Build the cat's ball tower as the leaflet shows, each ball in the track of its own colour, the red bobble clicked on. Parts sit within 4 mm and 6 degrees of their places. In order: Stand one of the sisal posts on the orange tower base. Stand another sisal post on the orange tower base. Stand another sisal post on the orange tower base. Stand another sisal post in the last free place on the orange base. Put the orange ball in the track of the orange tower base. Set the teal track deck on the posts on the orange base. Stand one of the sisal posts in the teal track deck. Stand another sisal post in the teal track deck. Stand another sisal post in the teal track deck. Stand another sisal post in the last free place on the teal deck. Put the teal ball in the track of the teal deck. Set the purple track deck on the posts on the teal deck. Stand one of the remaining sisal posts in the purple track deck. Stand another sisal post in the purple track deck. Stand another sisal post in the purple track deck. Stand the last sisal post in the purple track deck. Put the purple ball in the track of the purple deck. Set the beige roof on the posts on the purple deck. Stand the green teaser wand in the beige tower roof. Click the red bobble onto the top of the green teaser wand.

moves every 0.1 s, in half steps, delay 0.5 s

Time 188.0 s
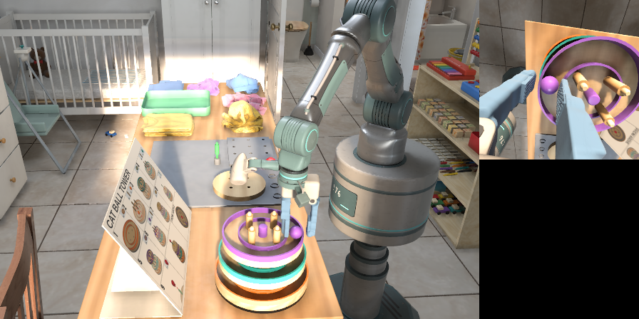C528 R525664472500600499401500511041e576550536

R479454577500490500500
R472484602501486498500
R470508608501484498500
R472524609500484500500
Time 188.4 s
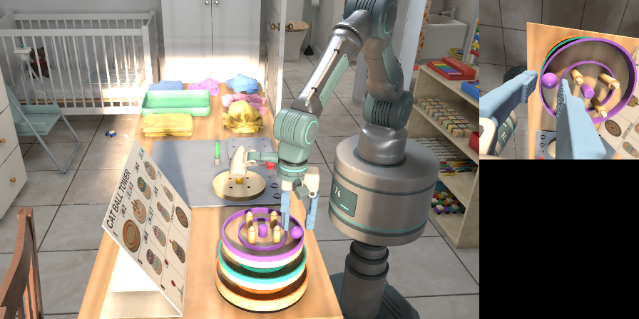C528 R525655472500600499401500511038e578546540

R472528609500484500500
R473528611502484501500
R472530609502484501500
R473530608502484501500
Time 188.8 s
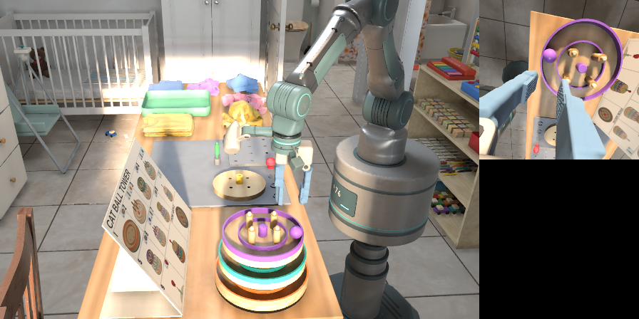C528 R520648488501600499400501503038e579540550

R473530608502484501500
R473530608502484501500
R473530608502486501500
R471530607502486501500
